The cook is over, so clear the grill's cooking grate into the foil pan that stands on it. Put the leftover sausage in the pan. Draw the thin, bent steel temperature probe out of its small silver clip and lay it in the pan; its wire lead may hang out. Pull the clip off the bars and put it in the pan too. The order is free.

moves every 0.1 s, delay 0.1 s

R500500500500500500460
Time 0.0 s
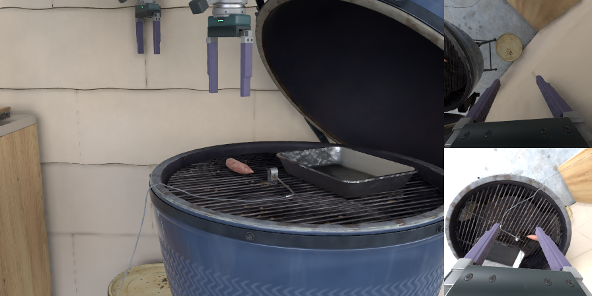C513 R501522475500600500433500574080e487457421 L441505616500600500433500575080e391446592

R502500501503493499460 L500500496
R505500503507483498460 L499500490
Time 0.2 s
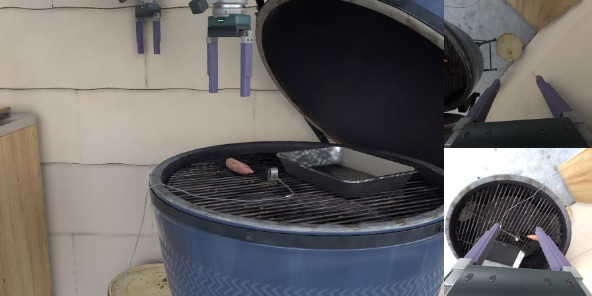C513 R501522475500600501432500574080e487457421 L441505616500600500433500575080e391446592

R507500504509477498460 L499500486
R508499505510475498460 L499500486
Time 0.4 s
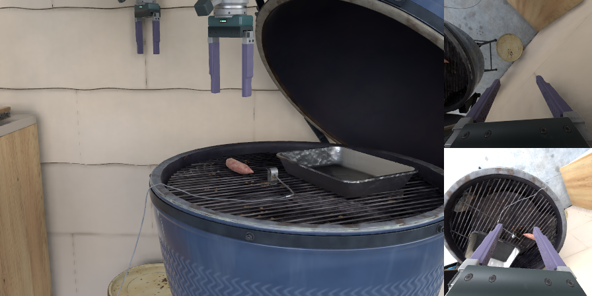C513 R502522476501600505425498566068e487454419 L440505614500600500433500575080e390446592

R508499505511474497461 L499500486
R507500505511475497500 L500500487
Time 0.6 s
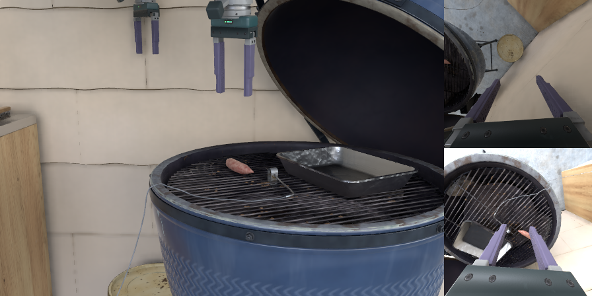C513 R504522477501599512414495550050e488450417 L440505611500600500433500575080e388447592

R506500505511475497500 L500500489
R507499505511474497500 L499500490
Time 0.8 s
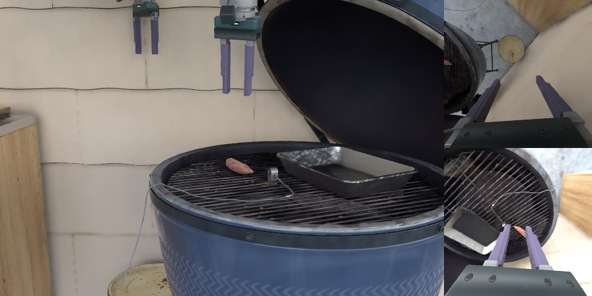C513 R506522478500597522404493529028e488446415 L440505608500600500433500575080e387447592

R506499504510474497500 L499500491
R506499505510474497500 L500500493
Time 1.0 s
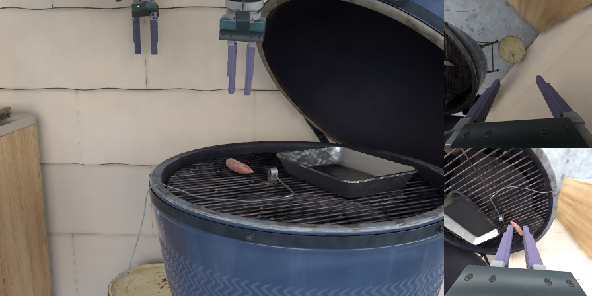C513 R507522479497595530401494509020e488444414 L440505605500600500433500575080e386447592

R506499505511474497500 L500500495
R506499504511474497500 L500500497
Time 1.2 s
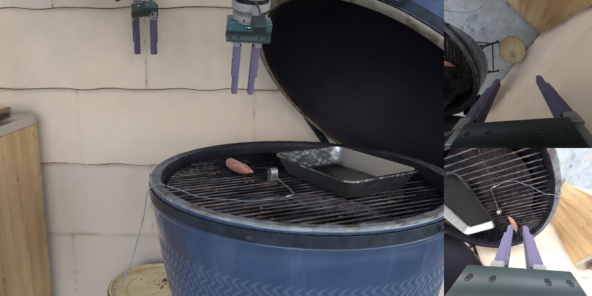C513 R508521480492593536401495490020e488443414 L440505604500600500433500575080e386447592

R504499503508481498500
R502499501504491499500
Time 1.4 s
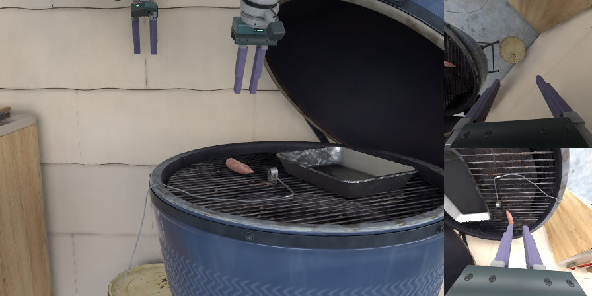C513 R509521480488591540403498475020e488443415 L440505604500600500433500575080e386448592

R500500500
hold
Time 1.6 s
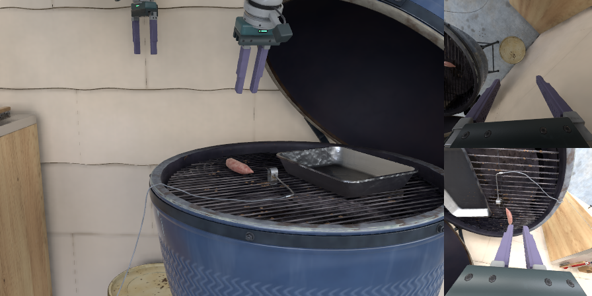C513 R510521481486590542405500468020e489443415 L440505604500600500433500575080e386448592

hold
R500502500 L500502499
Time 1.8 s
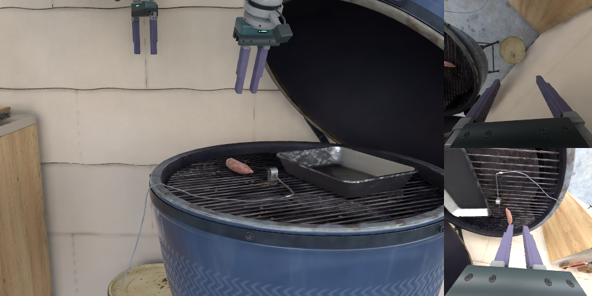C513 R510521481485589542405500468020e489443415 L440505604500600500433500575080e386448592

R500507500e499509500 L500507499e499506500
R500514500e499516499 L500514500e500514500
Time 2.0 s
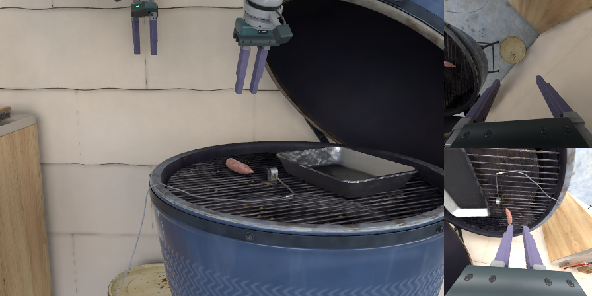C513 R510521481485590542405500468020e489443415 L440506604500600500433500575080e386448592

R500520500e499521500 L500520501e500520500
R500524500e500522501 L500524500e500522499
